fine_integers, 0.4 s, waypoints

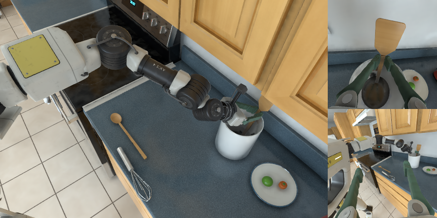R 446 -123 447, -10 99 -11, 99 10 -2, 124. L 846 558 205, 77 43 -47, 49 -87 0, 13. Camera 594 -23 913, -10 61 -79, 99 16 -1
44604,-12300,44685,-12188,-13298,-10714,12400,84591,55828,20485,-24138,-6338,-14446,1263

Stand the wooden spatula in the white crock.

44678,-12242,44682,-12190,-13298,-10708,12400,84515,55798,20092,-24204,-6340,-14336,2975
